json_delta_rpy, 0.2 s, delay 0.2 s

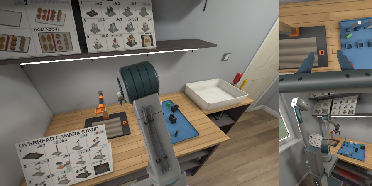R 621 40 235, 30 0 -95, -1 -100 0, 58. Base. Camera 7 124 775, 77 -24 -59, -30 -96 0

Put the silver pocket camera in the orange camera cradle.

{"arm": {"position": {"x": -35.1, "y": -38.1, "z": -18.0}, "rotation": {"roll": 0.0, "pitch": 2.5, "yaw": 0.1}, "grip": 0.56}}
